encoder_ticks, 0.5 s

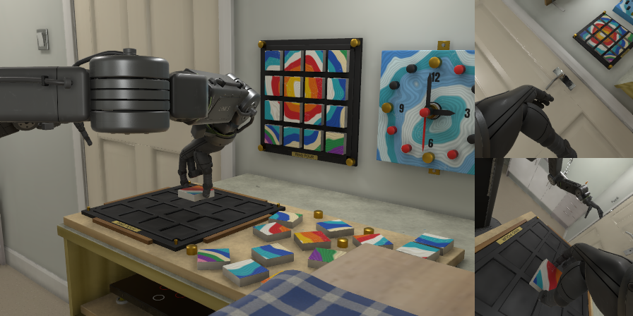R joints 92 51 -98 89 126 -69 -71, 502 -183 84, 0 -1 -100, -20 98 -1, 29, tips 13 11 104, 13 69 105, 5 37 53, -8 36 47, -18 35 43. L joints -21 53 22 128 21 -32 37, 500 379 130, 71 0 -71, -71 0 -71, 81, tips 13 10 103, 18 -89 104, 3 -90 105, -11 -90 102, -24 -88 86. Torso joints 629. Base. Camera 68 -1014 344, 52 83 -21, 84 -54 -1
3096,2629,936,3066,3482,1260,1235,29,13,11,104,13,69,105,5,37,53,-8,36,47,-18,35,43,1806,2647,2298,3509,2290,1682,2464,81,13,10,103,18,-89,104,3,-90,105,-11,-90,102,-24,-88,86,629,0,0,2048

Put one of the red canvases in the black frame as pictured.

3065,2610,934,3108,3463,1299,1241,14,14,24,103,14,57,104,5,37,53,-8,36,47,-18,35,43,1805,2646,2298,3509,2290,1683,2464,81,13,10,103,18,-89,104,3,-90,105,-11,-90,102,-24,-88,86,629,0,0,2048
